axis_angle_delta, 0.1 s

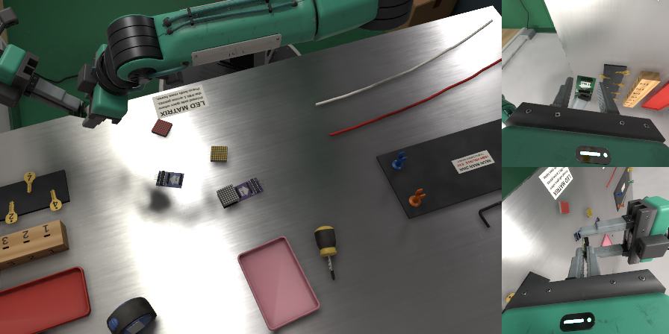R 686 -17 157, -15 80 -58, -10 57 82, 6. L 675 13 146, 10 -56 -82, 91 38 -15, 43. Camera 1023 431 811, -44 -16 -88, -35 94 0

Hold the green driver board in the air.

right position: 0.0 0.0 0.0; rotation: 0.58 0.63 -0.52 0.1; gripper: 0.0
left position: 0.0 0.0 0.0; gripper: 6.0
